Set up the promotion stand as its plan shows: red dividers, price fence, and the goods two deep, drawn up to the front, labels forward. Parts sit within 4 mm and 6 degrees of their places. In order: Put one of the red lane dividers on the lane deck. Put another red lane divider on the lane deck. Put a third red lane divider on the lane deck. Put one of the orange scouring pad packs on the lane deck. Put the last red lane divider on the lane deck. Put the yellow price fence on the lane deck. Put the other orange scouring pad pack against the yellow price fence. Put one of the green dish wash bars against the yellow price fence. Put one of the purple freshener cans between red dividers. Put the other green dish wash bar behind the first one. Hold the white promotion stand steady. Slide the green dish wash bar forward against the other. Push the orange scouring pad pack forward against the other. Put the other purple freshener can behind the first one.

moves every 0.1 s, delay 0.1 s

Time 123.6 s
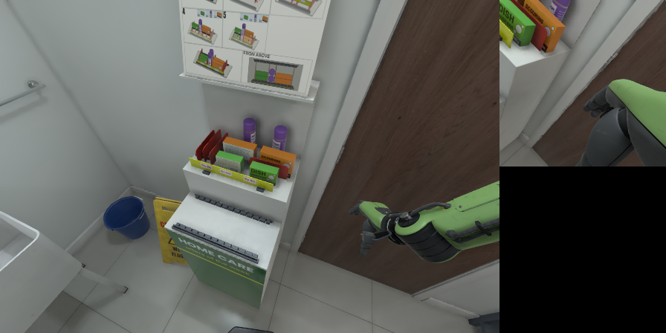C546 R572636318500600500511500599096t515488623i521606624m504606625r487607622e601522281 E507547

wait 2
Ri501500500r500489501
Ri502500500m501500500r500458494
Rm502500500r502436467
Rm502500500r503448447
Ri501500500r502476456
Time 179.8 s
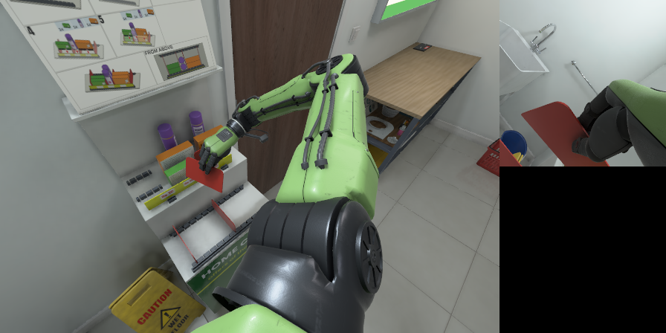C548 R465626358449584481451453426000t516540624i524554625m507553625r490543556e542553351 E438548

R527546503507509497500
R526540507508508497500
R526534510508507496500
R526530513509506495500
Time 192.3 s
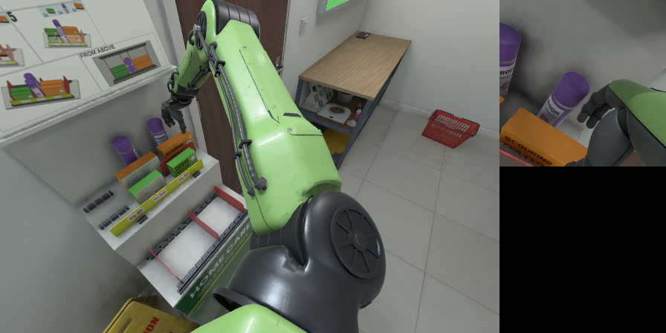C548 R428620408499600500422500563056t515511624i524582625m506582625r490541566e487530349 E438548

R500509500e500509500
R500517500e500518500
R500523501e500523500
R499523501e499523500
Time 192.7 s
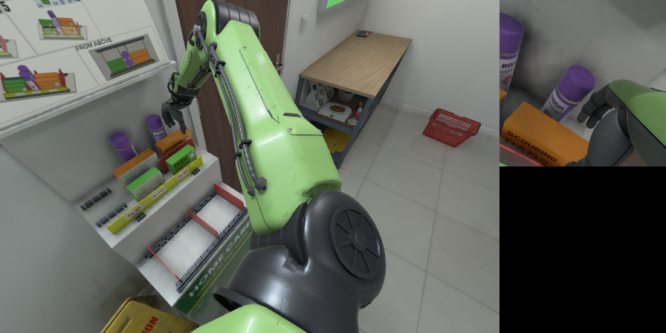C548 R428620408500600500422500563056t515511624i524582625m506582625r490541566e487529349 E438548

R499520500e500521500
R500513500e501514500
hold
hold
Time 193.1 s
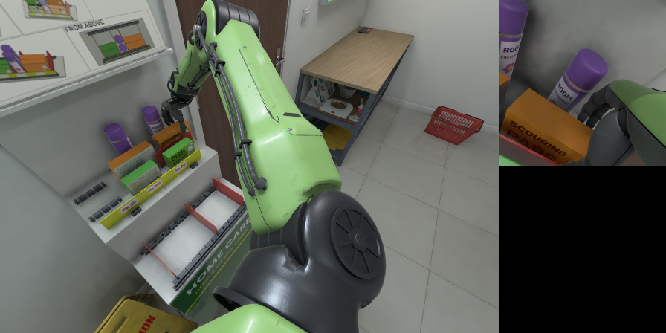C548 R428620408499600500422500563056t515511624i524582625m506582625r490541566e487530349 E438548

R500499499
hold
hold
Rt500505500i500495500m500495500
hold
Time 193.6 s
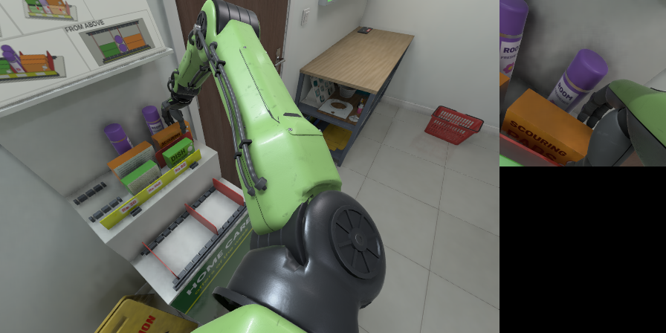C548 R428620408499600500422500563056t515511624i524582625m506582625r490541566e487530349 E438548

Rt500505500i500495500m500495500
Rt500504500i500495500m500495500
Rt500504500i500495500m500495500
Rt500504500i500495500m500495500
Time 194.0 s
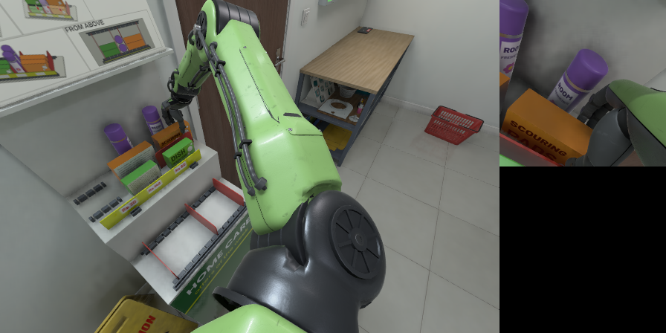C548 R428620408499600500422500563042t515518624i524574626m506574625r490541566e487530349 E438548

Rt500504500i500495500m500495500
Rt500501500i500494500m500495500
Rt500503500i500498500m500499500
Rt501512498i499496499m500497499r500500499
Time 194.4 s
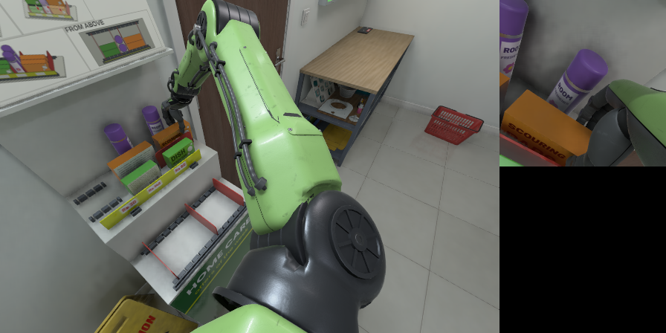C548 R428620408499600500422500563037t515518625i524570626m506571625r490541566e487530349 E438548

Rt502521495i499493497m500494497r500500497
Rt502523494i499490497m500491496
Ri499488497m500489496r500500497
Rr500500497
hold
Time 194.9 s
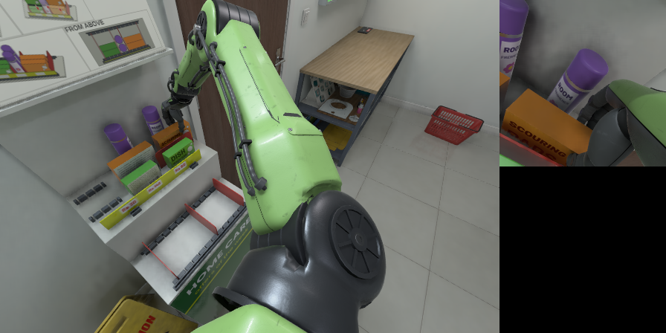C548 R428620408499600500422500563034t515522624i524571625m507571625r490541562e487530349 E438548

Rm499489497r500500497
hold
R500498499t501521495r500501497
R500493499e500493500
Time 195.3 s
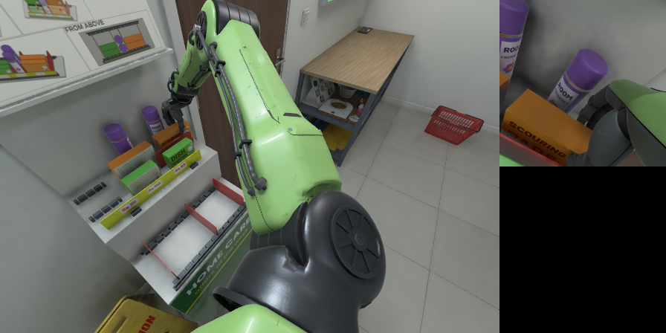C548 R428620408499600500422500563034t515522624i524570625m506571625r490541559e487530349 E438548

R500485500e499485500
R500478499r500501499e500479500
R500473499e502476500
R500472499e502475500
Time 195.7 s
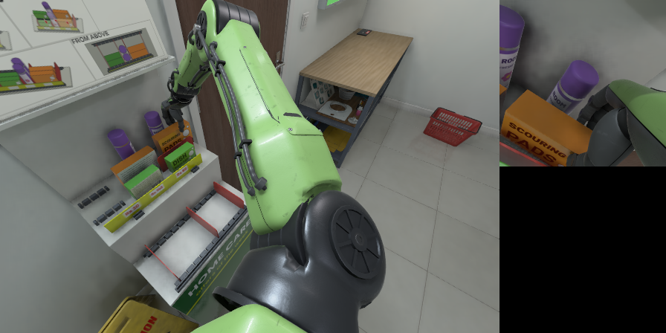C548 R428619408499600500422500563034t515522624i524570625m506570625r490542557e488530349 E438548

R500475499e502477500
R500476499e501477500
R500477500e501478500
R500482499e499480500
